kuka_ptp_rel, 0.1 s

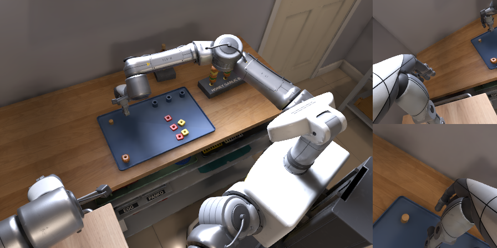R joints 103 19 -87 64 -109 70 -91, 704 141 77, 3 15 -99, 97 -23 -1, 21, tips 15 25 122, 17 76 124, 7 47 80, -11 43 71. L joints 124 129 -86 109 -75 90 -172, 360 506 323, 0 0 -100, -100 0 0, 104, tips 9 10 133, 25 -112 135, 6 -113 135, -11 -113 131. Torso joints 557. Camera 33 485 967, 39 -45 -80, -69 -72 6

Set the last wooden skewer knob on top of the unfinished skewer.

R: PTP_REL {A1 -0.17, A2 -2.43, A3 0.10, A4 -3.52, A5 0.09, A6 -0.21, A7 -1.10}
R: GRIP(20.5)
L: PTP_REL {A1 0.01, A2 -0.02, A3 0.03, A4 0.03, A5 -0.01, A6 0.02, A7 0.05}
